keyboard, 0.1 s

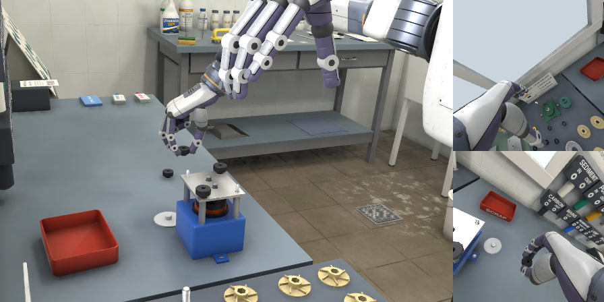R -64 384 935, 0 100 0, -98 0 -19, 17, tips 15 31 124, 24 62 125, 7 64 125, -10 43 56, -22 41 51. L 64 114 476, 0 100 0, 92 0 39, 96, tips 15 12 123, 21 -106 124, 4 -106 125, -13 -107 122, -28 -104 102. Base. Camera 505, 2 38 92, 100 -6 0

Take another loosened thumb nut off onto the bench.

R> a2 f20 w4 e3 x15
